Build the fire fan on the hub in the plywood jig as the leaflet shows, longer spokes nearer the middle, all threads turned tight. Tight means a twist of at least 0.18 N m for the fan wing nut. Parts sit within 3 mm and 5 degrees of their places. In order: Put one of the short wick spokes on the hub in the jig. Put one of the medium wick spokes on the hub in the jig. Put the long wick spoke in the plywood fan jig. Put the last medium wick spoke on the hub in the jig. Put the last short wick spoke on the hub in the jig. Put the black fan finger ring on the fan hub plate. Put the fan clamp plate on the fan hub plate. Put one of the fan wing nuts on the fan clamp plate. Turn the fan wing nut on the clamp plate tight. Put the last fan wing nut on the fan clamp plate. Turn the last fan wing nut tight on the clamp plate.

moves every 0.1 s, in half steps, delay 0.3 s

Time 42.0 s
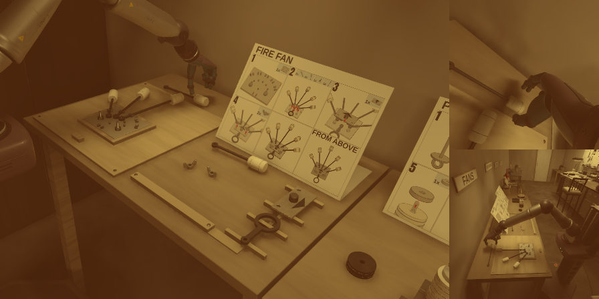C531 R493639575505600495567500574063t515508624i523586626m507586625r490541566l479539560e418542503

R500552498t500511500i500488500m500488500
R500532498t500509500i500487500m500488500
Rt500509500i500494500m500490500
Rt500507500i500493500m500495500
Rt500504499i500496499m499498499
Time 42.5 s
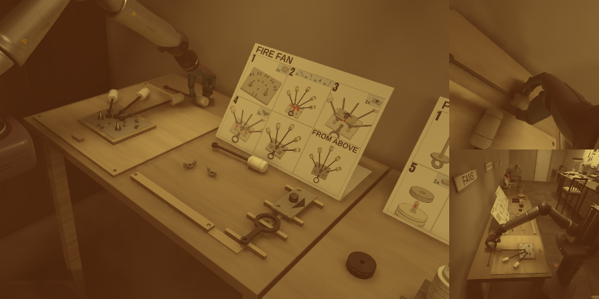C531 R493648575505600495567500574035t515522624i523572626m507572625r490541566l479539560e420546505

Rt501514496i499491498m499493497r500500498l500500498
Rt502524492i498487496m499488495r500500497l501500497
Ri498488496m500489495
Rt503525492i498486495m500487495r500500497l501501497
R499496496r500500497
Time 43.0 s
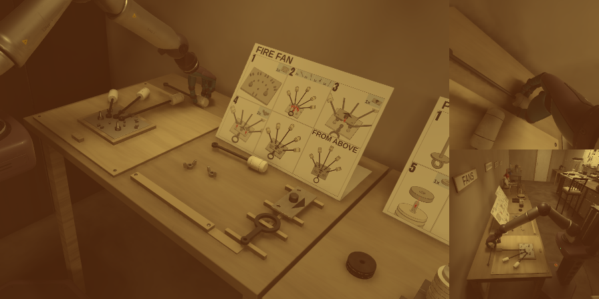C531 R493649575505600496567500574027t515524624i524566626m506567625r490541565l479539559e421547505

R499474496i499486496l500500498
R499446496500498500500r500500497l500500498
R499406494500494500500
R495384485500486500500t502524493r500501497l500501498
R487396462500466502500t502523493i498487496m499488496l500501498
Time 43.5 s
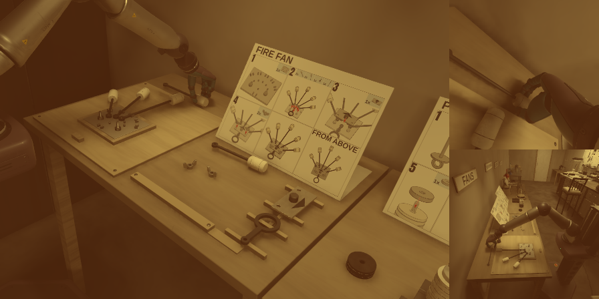C531 R492648575505600495567500574026t515525624i524566625m507566625r490540560l479540555e421546505

R479426437501446504500t502522493m499489496
R474458419501428506500t502522494i498488497r499501498l500501498
R471476412503420506500t502521494
R468486410503416506500m499490496r499501499e580502362
R468490410503414506500t503520495i498489497r500501500
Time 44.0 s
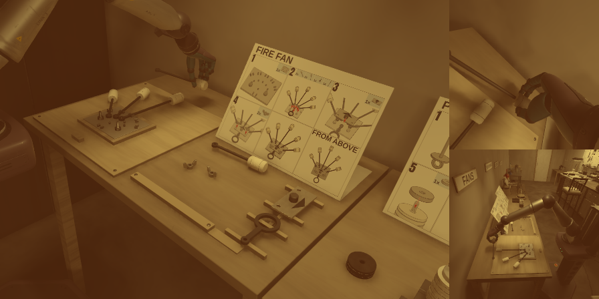C531 R490631569505600496553501585026t515525624i524566626m507566625r491541557l479541552e422536493

R468492410501414506500m499490497
R468498410501414506500
R471508414501420506500t502519495m499491497
R472526422501428506500
R480548443499448506500t501518495i499490497m499492497
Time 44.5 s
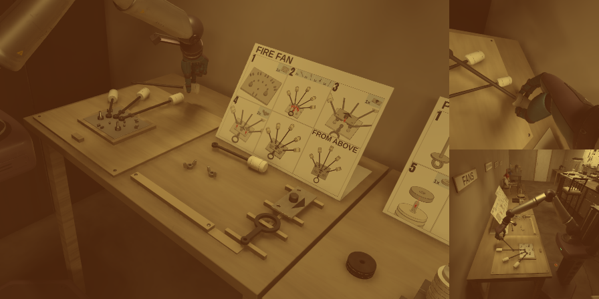C531 R484629553503600498500502600026t516524625i524566626m507566625r490543556l478542551e435535468

R486568466499468504500
R493572483
R495564493
R497542496t502520495
hold
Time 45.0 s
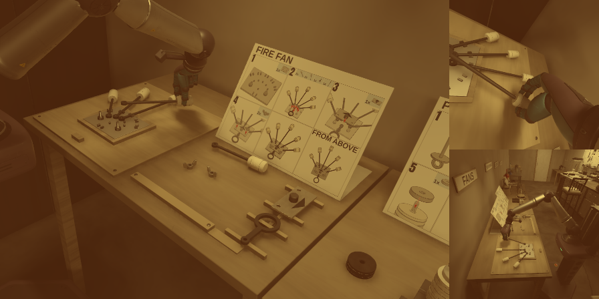C531 R480636541501600499463502593027t516524624i524566626m506566626r490543556l478542551e443542457

hold
hold
hold
hold
hold
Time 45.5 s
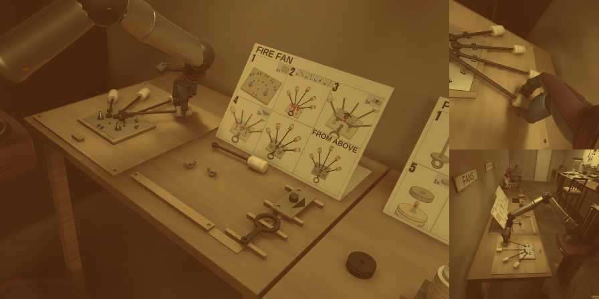C531 R480643541500600498461502592026t516524624i524566626m506566626r490543556l478542551e446546458

hold
hold
hold
Ri498489497l501498502
hold
Rl501498502
Rl501498502
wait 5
R494500501503496493500
R494502501504496489500
R494506501504496489500
R496508499
R498510498502498498500
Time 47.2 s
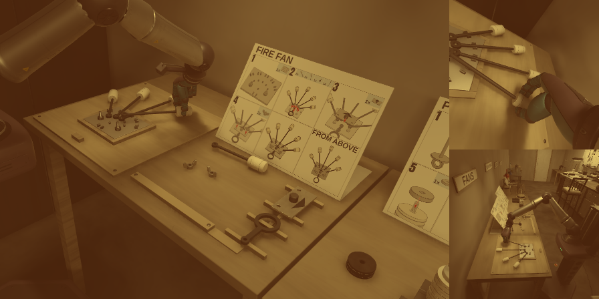C531 R479643541502600499461502592027t516524624i523566626m506566626r490543557l479538554e446546458

R498510498
R498510498
R498508498
R498506498
R498504498
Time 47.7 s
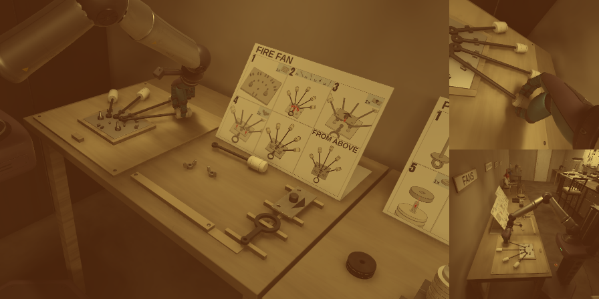C531 R479645541505600500459502591027t516524624i523566626m506566626r490543557l479538554e446546457

hold
hold
hold
Rt501515497i499492498m500494498l500500501
Rt500505499i500497499m500498499
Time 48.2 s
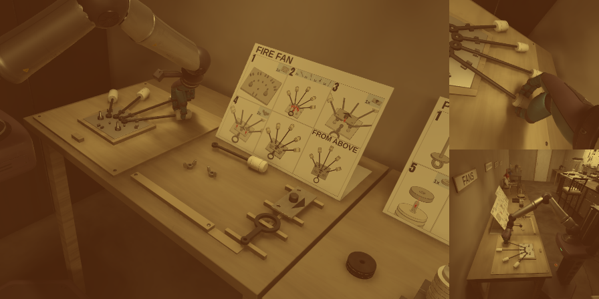C531 R479646541505600501459502591027t516524624i523566626m506566626r490543557l479538554e447547457

Rt500499500i500501500m500501500l501500500
R500494500t500497500i500503500m500503500l500500499
R500472500t500495500i500505500m500505500
R502444498t500484499i500516499m500518499r500499502l500500503
R510412488502506500500i500518500m500518500r500498507
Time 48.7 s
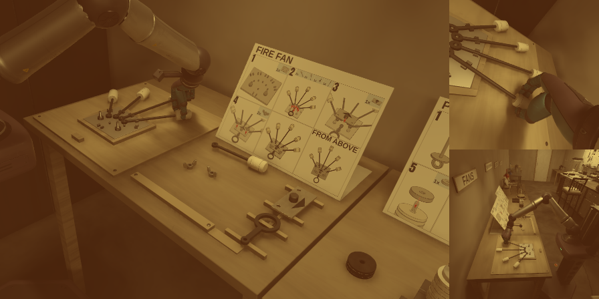C531 R479646541505600501459502591029t516523625i524567626m506567626r490543556l479538554e447547457

R523394472504514501500t500490500m500513500
R551412442507528503500i500506500r500499503l501500502
R578442413509542505500r500500502
R601474391509552507500r500500502l500500501
R611488381511558506500l500501501
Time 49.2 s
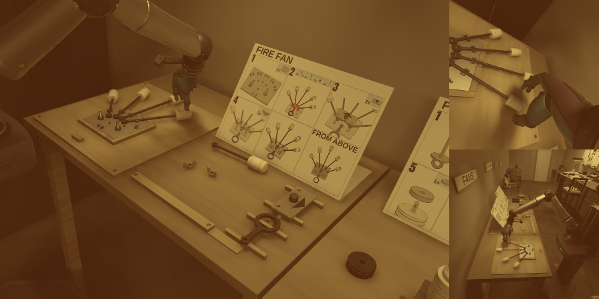C531 R481634539505600501463501593063t515507624i524586626m506586626r490541563l479538557e443541455

R615496377513562504500i500499500r500500502
R614498375513562504500r500500502l500501501
R614500373513562502500
R614498375513562502500l500500501
R612498375514562500500
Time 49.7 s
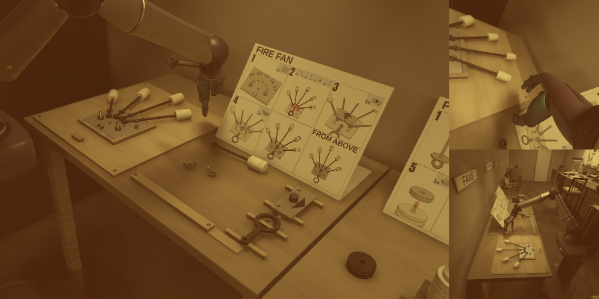C531 R500629519503600507497493600063t515507625i524586626m506586626r490541565l479539558e441538441

R611500377514560498500
R605502382511558496500
R597506392511554496500
R575526416508542497500
R552546438506530497500
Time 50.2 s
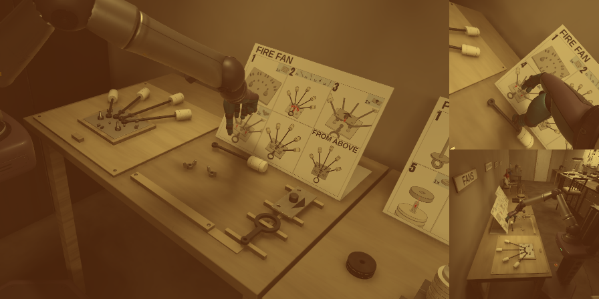C531 R522629495507599514537484592063t515507625i524586626m506586626r490541566l478539559e441541429

R528556465504518497500
R513554482
R503538493
hold
hold
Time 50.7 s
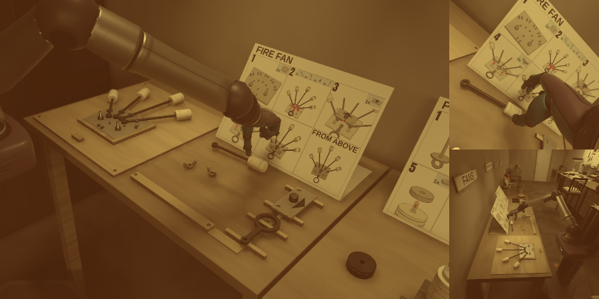C531 R535636481512598517557479579063t515507625i524586626m506586626r490541566l478539559e443547423

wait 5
R496496501
hold
hold
R496526501t500511500i500489500m500488500
R496552501
R496562501t500511500i500489500m500488500
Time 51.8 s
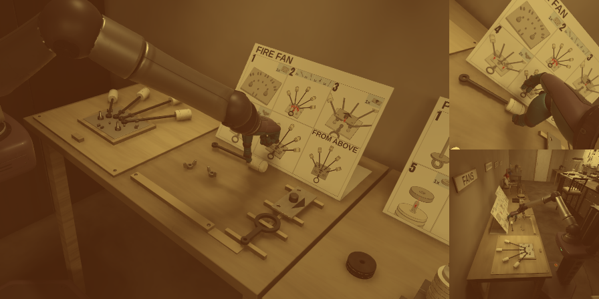C531 R535639481513598517558479579063t515507625i524586626m506586626r490541566l478539559e444550421

R498552500t500510500i500487500m500487500
R498530498t500510500i500488500m500489500
Rt500510500i500493500m500494500
Rt500503499i500497499m500498499
Rt501513496i499493497m500493496r500500498l501501498
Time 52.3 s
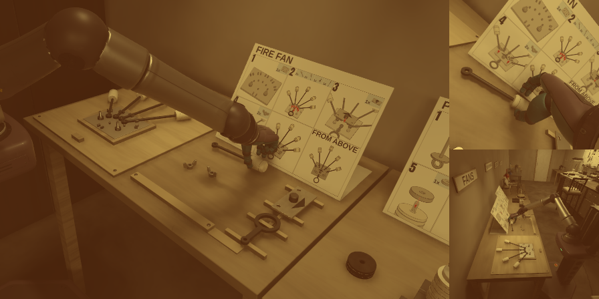C531 R535647481512598517558479579037t515520625i524572626m506571626r490541566l478539559e447555420

Rt502522493i498487496m499488495r500500497
Rt502523493l501501497
R496502499t502525492i498487496m499488495r500500497
Ri498486496m500487495r500500497l500500498
R496498499l500500498
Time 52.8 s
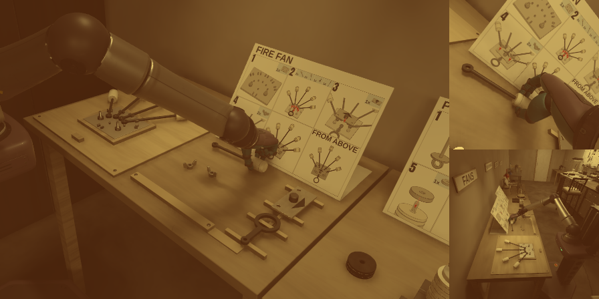C531 R535649481513598517558479579027t516524624i524566625m506566625r490541565l479539558e447556419

R498478498r500500497l500500498
R496452499
R492414503500498500500t502523492i499487496m499488495r500500497l500501498e474440523
R481390509500496500500e462424525
R452394527500486500500t502522493i499488496m499489496r500501497l500501498
